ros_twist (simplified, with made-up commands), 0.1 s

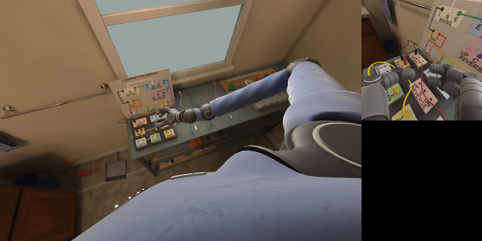R 615 -33 1004, 54 65 -53, 78 -63 3, 28, tips 0 -26 158, 15 25 160, -15 24 160. Base. Head -19 58. Camera 121 -30 1734, 49 -17 -85, -33 -94 0

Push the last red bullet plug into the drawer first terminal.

twist: {linear: {x: 0.023, y: -0.225, z: 0.056}, angular: {x: -0.20, y: 0.14, z: 0.62}}
gripper: {position: 0.028}
thumb: {thumb_x: 0.000, thumb_y: 0.000, thumb_z: 0.000}
index: {index_x: 0.000, index_y: 0.000, index_z: 0.000}
middle: {middle_x: 0.000, middle_y: 0.000, middle_z: 0.000}
cmd_vel: {linear: {x: 0.000, y: 0.000}, angular: {z: 0.00}}
head: {pan: 0.00, tilt: 0.00}
